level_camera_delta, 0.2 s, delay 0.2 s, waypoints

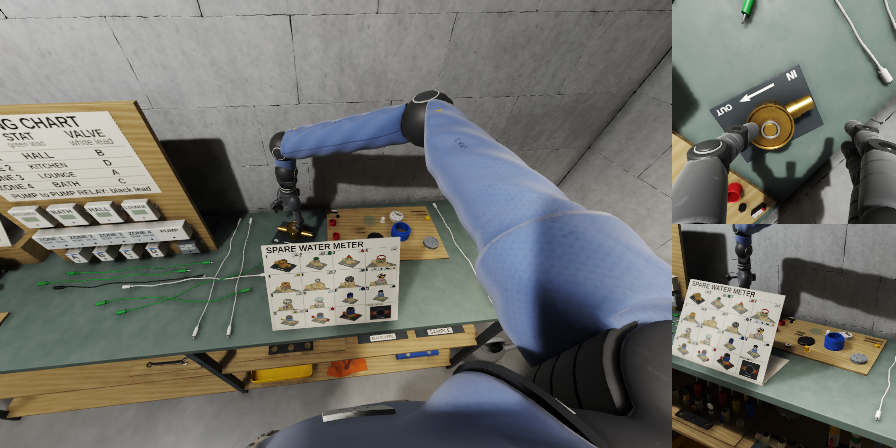R -192 737 726, -8 99 8, -71 -11 70, 113, tips 0 -46 184, 15 90 178, -15 90 178. Base. Head -16 46. Camera 826, 0 72 69, 100 0 0

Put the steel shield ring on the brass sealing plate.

R511518489500500500539t500422472i500500500m500500500 B500500500 E501500
